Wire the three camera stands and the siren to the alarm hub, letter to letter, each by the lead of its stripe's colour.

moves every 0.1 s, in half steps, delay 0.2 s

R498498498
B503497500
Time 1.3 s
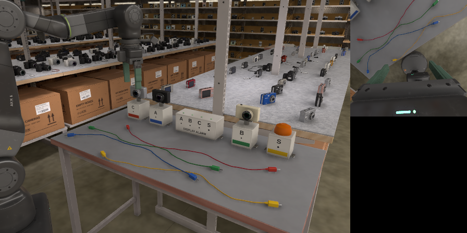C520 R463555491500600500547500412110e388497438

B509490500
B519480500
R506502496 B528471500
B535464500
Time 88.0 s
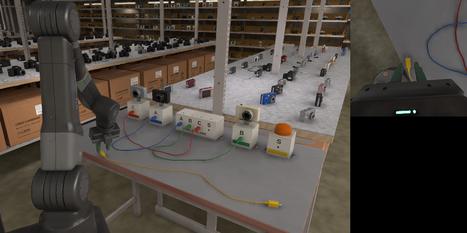C520 R425631506476591535582500557030e426500435

hold
hold
R500498498500500500470
hold
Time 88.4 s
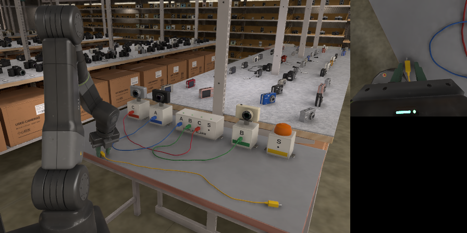C520 R425635508476590535582500557030e426502440

hold
hold
hold
hold
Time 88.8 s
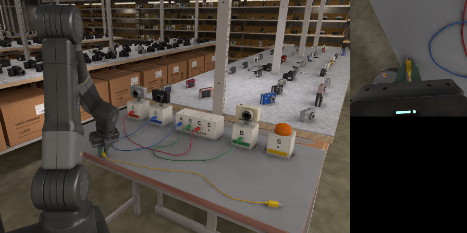C520 R425635508476590535582500557013e426502440

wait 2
R506486498
R512472501500502500500
R524450503500508500500
R538434508500512500500
R563438513500518500500
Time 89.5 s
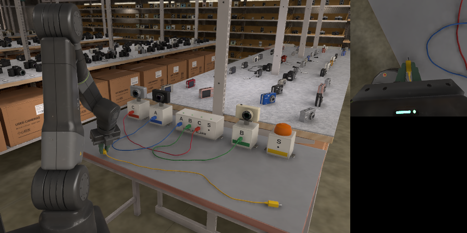C520 R426631508476591535583500556013e427501438

R585452518500526500500
R599474522500532500500
R605490523500536500500
R607498523500536500500
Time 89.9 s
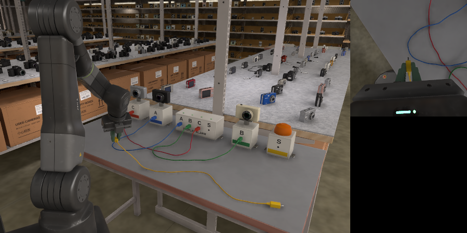C520 R442619511482590539591500542013e429498428

R607500523500536498500
R607500521500536498500
R607498521500536498500
R609498521502536498500
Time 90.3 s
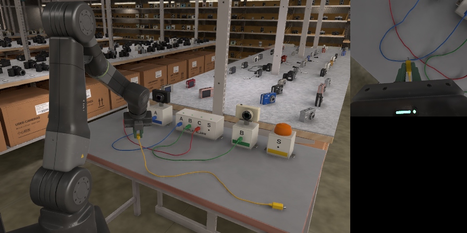C520 R465618516493591542599501516013e435500433

R607498523502534498500
R607498523500536500500
R607498521500536500500
R605498519500536498500
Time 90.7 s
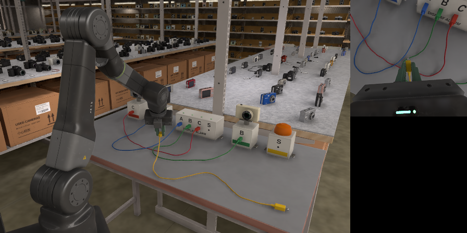C520 R489618521504590542599500489013e443503440

R605498519500534498500
R605496521502534498500
R603500523502534498500
R591510528500528498500
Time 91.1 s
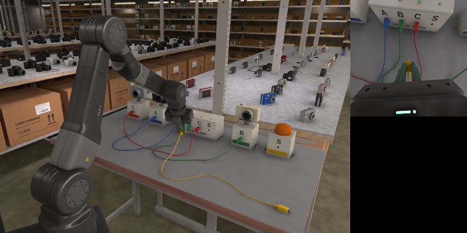C520 R513618526516591539593500463013e452508448

R574520535500520500500
R554528542502512500500
R536532544
R522522537500500498500
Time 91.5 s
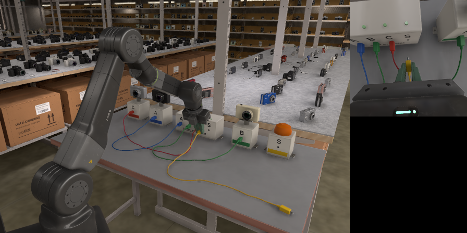C520 R532621533523591536584501446013e462516457

R515508525
R508500510
R502498502
hold
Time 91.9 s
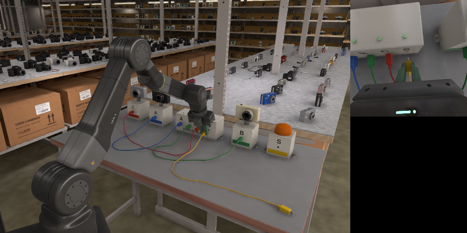C520 R537625541524590536584500445013e467523464

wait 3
R498496496
hold
hold
R498498498
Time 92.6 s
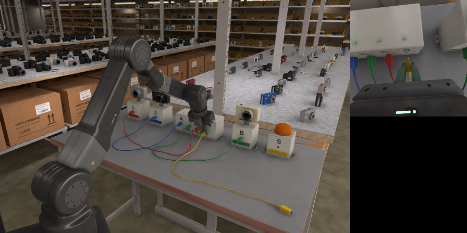C520 R537625541524590536584500445013e467523464

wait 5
R504498504
R508498510
R509498512
R509498512
